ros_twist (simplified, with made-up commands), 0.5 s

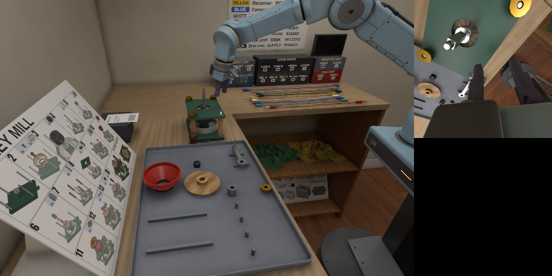R 743 -114 162, 16 -10 -98, -53 -85 0, 37. Camera 710 713 451, 8 -86 -50, -100 -9 0

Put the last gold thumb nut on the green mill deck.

twist: {linear: {x: -0.105, y: 0.237, z: -0.073}, angular: {x: 0.05, y: 0.12, z: 0.59}}
gripper: {position: 0.037}
